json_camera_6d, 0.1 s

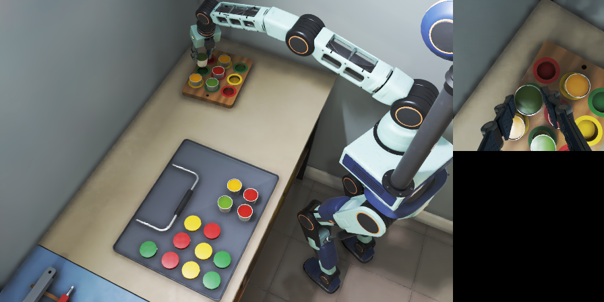R -94 -367 1697, -13 31 94, 91 -34 24, 46. Base. Camera 2072, 0 -57 -82
{"arm": {"position": [-0.094, -0.367, 1.697], "rotation": [-0.395, -0.888, 0.234, 0.909, -0.343, 0.236], "gripper": 0.046}, "base": [0.000, 0.000, 0.000]}

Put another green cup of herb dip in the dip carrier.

{"arm": {"position": [-0.094, -0.353, 1.717], "rotation": [-0.395, -0.888, 0.235, 0.909, -0.343, 0.235], "gripper": 0.045}, "base": [0.000, 0.000, 0.000]}
